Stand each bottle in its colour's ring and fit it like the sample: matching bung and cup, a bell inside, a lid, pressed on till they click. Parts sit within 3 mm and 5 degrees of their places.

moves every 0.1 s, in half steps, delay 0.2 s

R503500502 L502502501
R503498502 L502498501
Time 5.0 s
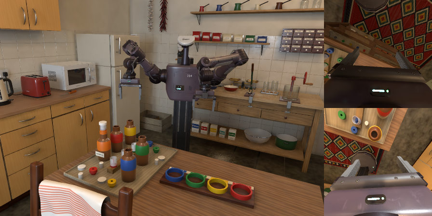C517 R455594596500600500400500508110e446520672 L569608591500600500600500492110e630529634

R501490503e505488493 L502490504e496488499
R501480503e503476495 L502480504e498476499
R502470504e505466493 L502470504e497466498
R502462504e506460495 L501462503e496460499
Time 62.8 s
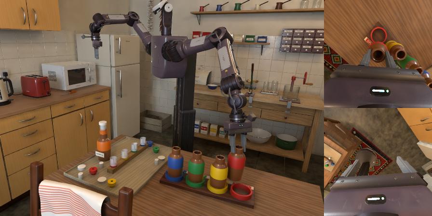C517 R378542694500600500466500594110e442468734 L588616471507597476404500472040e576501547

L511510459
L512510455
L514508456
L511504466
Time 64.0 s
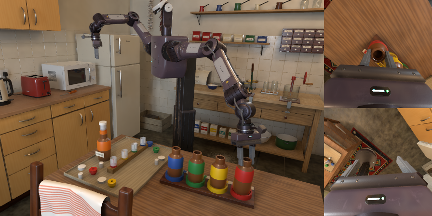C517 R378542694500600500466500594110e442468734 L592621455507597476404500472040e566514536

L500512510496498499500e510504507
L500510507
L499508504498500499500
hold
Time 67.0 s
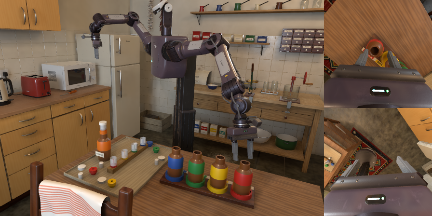C517 R378542694500600500466500594110e442468734 L587616457508596472404500473057e571509540

L398502524498518499500
L395502525498524499500e501488506
L395502525499526502500e501494503
L395502525499528502500e495496497
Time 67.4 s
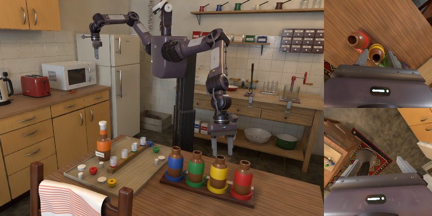C517 R378542694500600500466500594110e442468734 L566615462505595470401501484057e571503542

L395502525499528502500e491502492
L394504526499528502500
L395504525497528501500
L395508525498528499500
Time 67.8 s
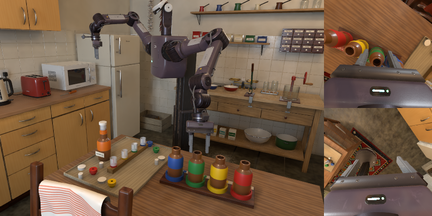C517 R378542694500600500466500594110e442468734 L539615467497595469400500508057e569503540

L395510525499526502500
L395514525499526502500
L397516526499528502500
L397520526499528502500
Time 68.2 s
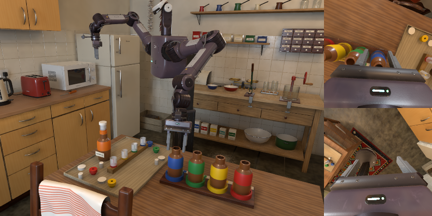C517 R378542694500600500466500594110e442468734 L518617471492595469403500526057e566505537

L397522526497528501500
L398524524497528501500
L400528525499528502500
L401532526499528502500
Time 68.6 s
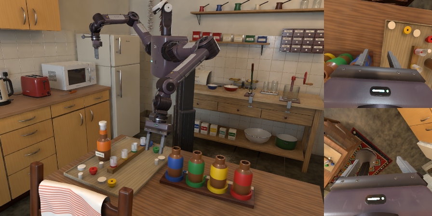C517 R378542694500600500466500594110e442468734 L491622477484594471413500549057e555514529

L400534525499528502500
L400534525499526502500
L401534526499526502500
L402534525499528502500
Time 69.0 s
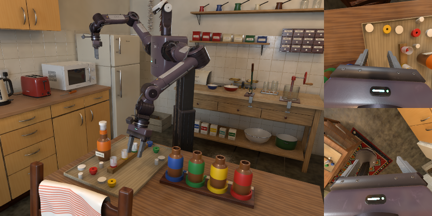C517 R378542694500600500466500594110e442468734 L469630482478594475425500566057e543525525

L402534525498528503500e430544495
L402534525498524503500e422540500
L405532524499520502500
L415532524498516499500
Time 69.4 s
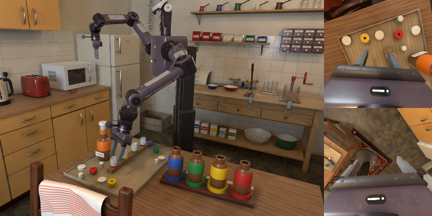C517 R378542694500600500466500594110e442468734 L449637486472594479439500579057e532533524

L429526519497510501500
L443520516499504502500
L462514513
L478508507
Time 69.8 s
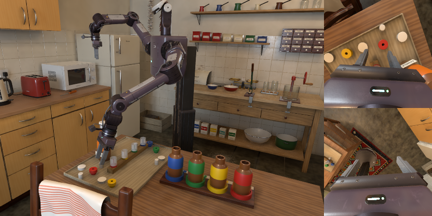C517 R377542694500600500466500594110e442468734 L431643490470593481447500585057e515542526

L491504503
L496502502
L499502502500502500500
hold
